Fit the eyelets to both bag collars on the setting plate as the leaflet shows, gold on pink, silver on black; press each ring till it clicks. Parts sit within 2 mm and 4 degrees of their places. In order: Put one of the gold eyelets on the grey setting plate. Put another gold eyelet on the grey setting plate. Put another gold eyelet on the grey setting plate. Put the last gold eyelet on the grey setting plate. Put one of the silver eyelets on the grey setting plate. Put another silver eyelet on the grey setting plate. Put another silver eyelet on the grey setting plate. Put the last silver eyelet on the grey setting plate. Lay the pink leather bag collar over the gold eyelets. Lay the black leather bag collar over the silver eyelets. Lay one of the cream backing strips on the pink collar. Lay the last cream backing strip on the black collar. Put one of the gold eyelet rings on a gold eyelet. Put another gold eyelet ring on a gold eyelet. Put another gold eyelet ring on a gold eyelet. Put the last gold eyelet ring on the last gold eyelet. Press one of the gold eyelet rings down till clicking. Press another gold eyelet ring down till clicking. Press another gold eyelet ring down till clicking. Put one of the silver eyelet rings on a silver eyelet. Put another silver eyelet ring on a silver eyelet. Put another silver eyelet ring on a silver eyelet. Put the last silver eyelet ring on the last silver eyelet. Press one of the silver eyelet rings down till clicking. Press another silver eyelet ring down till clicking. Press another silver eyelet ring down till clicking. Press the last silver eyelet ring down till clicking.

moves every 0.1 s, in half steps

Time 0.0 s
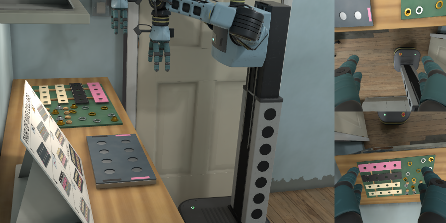C520 R450578718500600500520500402112t519434631i519566631m481566631r481434631e495537779 L492593639500600500480500598112t519566631i519434631m481434631r481566631e561551606

R503500503 L503498503
R503502503
R504510502500506500500
R507528499503514500500e490520498
R511548498504524499500e483532499
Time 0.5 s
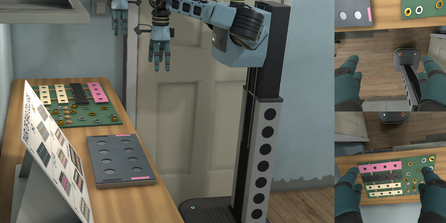C520 R450580718500600501516501401112t519434631i519566631m481566631r481434631e495538779 L493593639500600500480500598112t519566631i519434631m481434631r481566631e561551606

R516570493507534499500e477548499
R523586489508544500500e473564501
R529598484507552502500e472578502
R535604481503562506500e471590508
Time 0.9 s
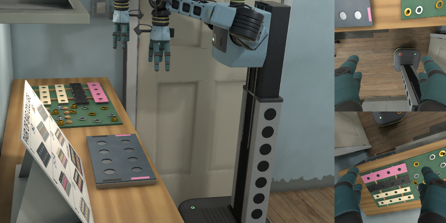C520 R453594716501600506492506400112t519434631i519566631m481566631r481434631e490547779 L492593639500600500480500598112t519566631i519434631m481434631r481566631e561551606

R538606479498572510500e476600512
R542602477493582512500e481610518
R542594475484590515500e487620518 Le496500501
R541582473475600515500e496624523
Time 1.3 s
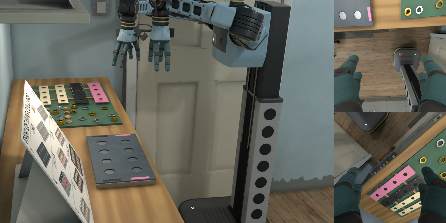C520 R460612711496600503448501415112t519434631i519566631m481566631r481434631e487565782 L493593639500600500480500598112t519566631i519434631m481434631r481566631e561551606

R535568476467608514500e506626524
R529552481459614511500e516624529
R520536489453618508500e526620531
R511524498450620505500e534614531
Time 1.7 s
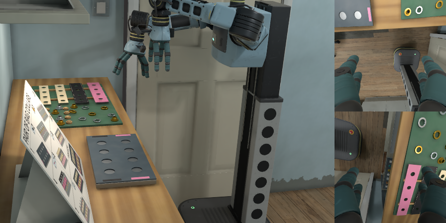C520 R464622707486598487407482467112t519434631i519566631m481566631r481434631e489587787 L493593639500600500480500598112t519566631i519434631m481434631r481566631e561551606

R501514507449620501500e540604528
R495506515448616500500e544592530
R491500525449606498500e544580530
R488496531453594497500e543568528
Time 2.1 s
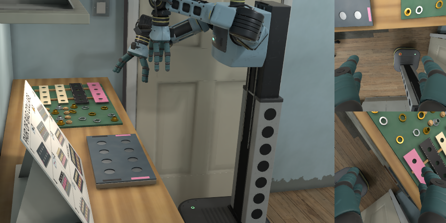C520 R464624708471592472410483540112t519434631i519566631m481566631r481434631e496604792 L493593639500600500480500598112t519566631i519434631m481434631r481566631e561551606

R488496534459580497500e539554521
R489496532468566498500e533542518
R494496525476548498500
R497496517486530500500
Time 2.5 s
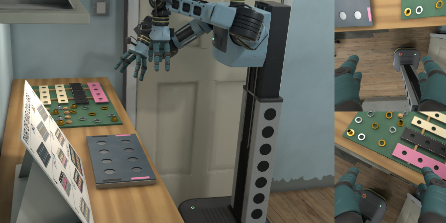C520 R461623713460586468435498576112t519434631i519566631m481566631r481434631e502612796 L493593639500600500480500598112t519566631i519434631m481434631r481566631e561551606

hold
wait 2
R501500501500500500500
hold
hold
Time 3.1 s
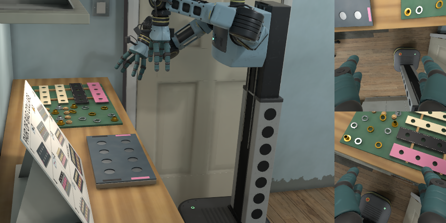C520 R461623714458585468440500580112t519434631i519566631m481566631r481434631e503613796 L493593639500600500480500598112t519566631i519434631m481434631r481566631e561551606

R503498503
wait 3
R503494503 L501494501
R503482503e500484500 L501482501e499482501
R501466501e500466500 L501464501e499464501
R501448501e499450499 L503448503e496450501
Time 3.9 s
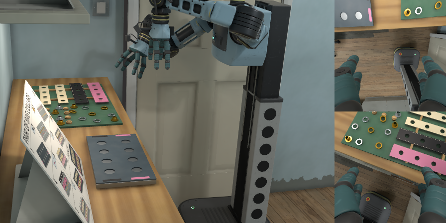C520 R461620714458585468440500580112t519434631i519566631m481566631r481434631e503611796 L492591639500600500480500598112t519566631i519434631m481434631r481566631e561548606

R503436503e496444496 L503436503e496444501
R503438503e497446497 L503438503e496446501
R501442501e499448499 L503442503e496446501
R501448501e500448500 L500446503e496448501
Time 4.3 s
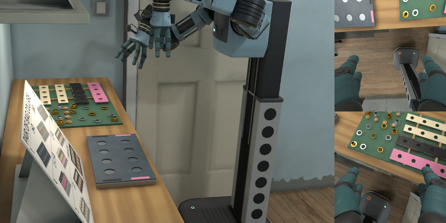C520 R461610714458585468440500580112t519434631i519566631m481566631r481434631e502601796 L493580639500600500480500598112t519566631i519434631m481434631r481566631e561539606

R501450501e500448500 L500448503e497448500
R503448503e500448500 L503448503e497448500
R503452503e501450501 L503452503e500448500
R503462503e504456504 L503464503e500454500
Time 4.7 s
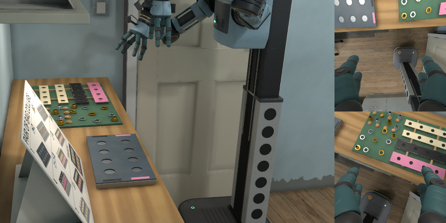C520 R461601714458585468440500580112t519434631i519566631m481566631r481434631e502592796 L492571639500600500480500598112t519566631i519434631m481434631r481566631e561530606

hold
hold
hold
hold
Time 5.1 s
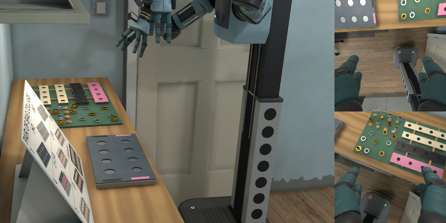C520 R461599714458585468440500580112t519434631i519566631m481566631r481434631e503589796 L492569639500600500480500598112t519566631i519434631m481434631r481566631e561526606

hold
hold
B501501501
B504506507
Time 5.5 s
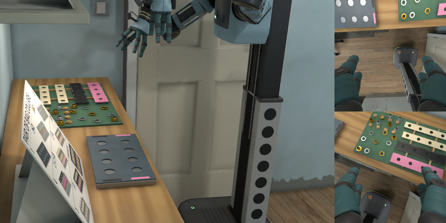C520 R461599714458585468439500579112t519434631i519566631m481566631r481434631e503589796 L493569639500600500480500598112t519566631i519434631m481434631r481566631e561526606

B509515518
B514525530
B519534540
R502500487 B523542549
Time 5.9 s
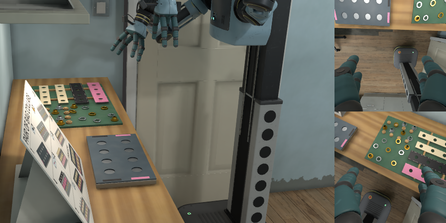C520 R459599689461585464432500573112t519434631i519566631m481566631r481434631e494589778 L498569618500600500470500595112t519566631i519434631m481434631r481566631e567527594

B527549556
R504498499 B529554562
B531557566
B531558568
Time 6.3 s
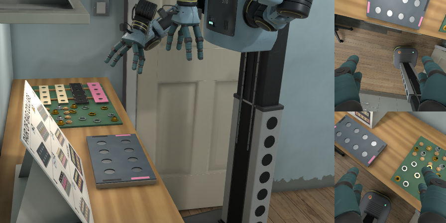C520 R462599640469585457419500559112t519434631i519566631m481566631r481434631e480589736 L514569577500600500453500588112t519566631i519434631m481434631r481566631e586526568

B531558568
B530557566
B529554562
B526548556
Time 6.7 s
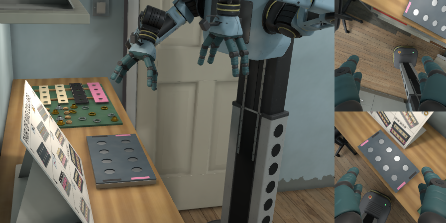C520 R476599591477585452409500542112t519434631i519566631m481566631r481434631e474589689 L539569539500600501437499577112t519566631i519434631m481434631r481566631e612527545

L501496507 B523541549
B519533540
B514524529
B508515517
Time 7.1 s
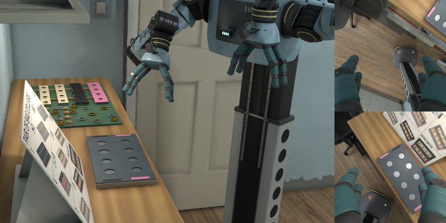C520 R487599566483585450405500532112t519434631i519566631m481566631r481434631e475589660 L555569521500600501429499570112t519566631i519434631m481434631r481566631e629526534

B503506507
hold
hold
hold
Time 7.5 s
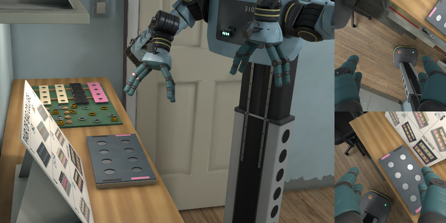C520 R487599566483585450405500532112t519434631i519566631m481566631r481434631e476589657 L556569522500600500428500570112t519566631i519434631m481434631r481566631e631526533

hold
hold
hold
hold
